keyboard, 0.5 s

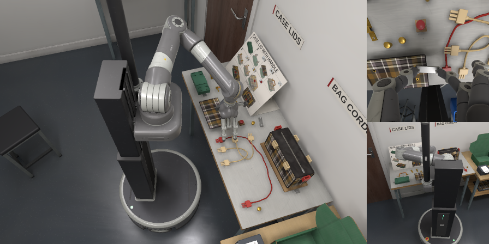R 223 1261 822, 0 100 0, 13 0 -99, 47, tips 0 -37 176, 30 109 169, 0 33 178, -30 109 169. Base. Camera 2164, -1 84 54, 100 1 0

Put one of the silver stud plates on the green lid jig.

> a39 r1 w105 q37 x15
